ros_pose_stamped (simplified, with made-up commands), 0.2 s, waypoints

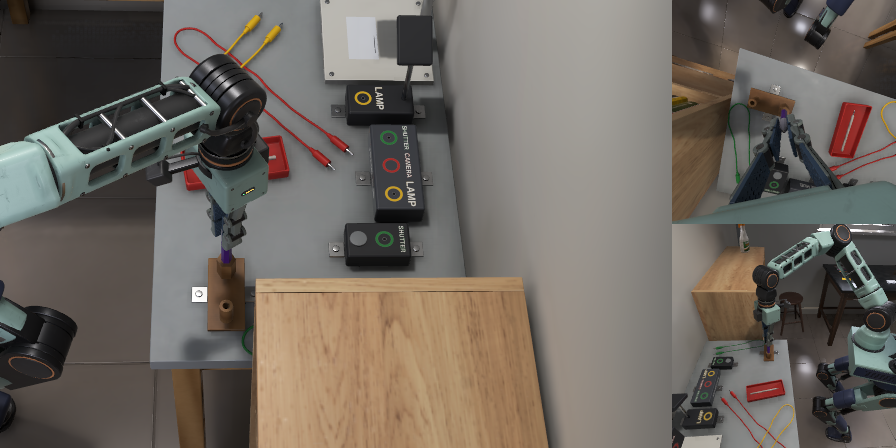R 478 160 119, 0 0 -100, -77 64 0, 13. Camera 719 -549 1356, -7 52 -85, 96 27 8
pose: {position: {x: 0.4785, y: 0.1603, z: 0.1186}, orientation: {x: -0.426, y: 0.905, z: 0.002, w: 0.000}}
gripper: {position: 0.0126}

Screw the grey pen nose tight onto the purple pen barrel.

pose: {position: {x: 0.4783, y: 0.1604, z: 0.1167}, orientation: {x: -0.198, y: 0.980, z: 0.004, w: 0.000}}
gripper: {position: 0.0000}
